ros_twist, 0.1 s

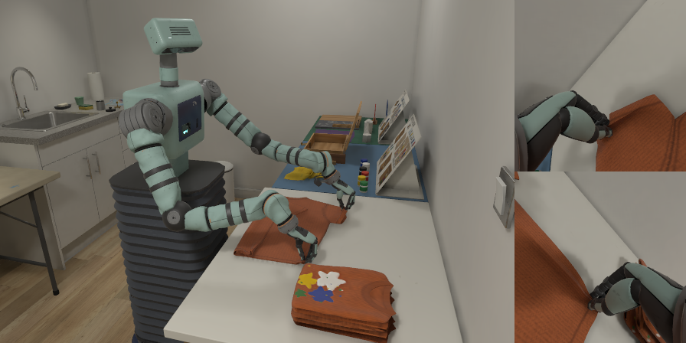R 549 -228 20, 2 0 -100, 100 -1 2, 0, tips 12 30 105, 17 42 105, 3 42 107. L 637 122 31, 2 0 -100, -100 2 -2, 0, tips 13 -32 105, 19 -42 106, 5 -41 106. Base. Camera 707 -1239 690, -27 90 -35, 96 28 -3

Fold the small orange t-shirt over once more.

right_twist: {linear: {x: -0.010, y: 0.001, z: 0.025}, angular: {x: -0.03, y: -0.07, z: 0.00}}
right_gripper: {position: 0.000}
right_thumb: {thumb_x: 0.000, thumb_y: 0.000, thumb_z: 0.000}
right_index: {index_x: 0.000, index_y: 0.000, index_z: 0.000}
right_middle: {middle_x: 0.000, middle_y: 0.000, middle_z: 0.000}
left_twist: {linear: {x: -0.033, y: 0.003, z: 0.063}, angular: {x: 0.03, y: -0.09, z: 0.00}}
left_gripper: {position: 0.000}
left_thumb: {thumb_x: 0.000, thumb_y: 0.000, thumb_z: 0.000}
left_index: {index_x: 0.000, index_y: 0.000, index_z: 0.000}
left_middle: {middle_x: 0.000, middle_y: 0.000, middle_z: 0.000}
cmd_vel: {linear: {x: 0.000, y: 0.000}, angular: {z: 0.00}}
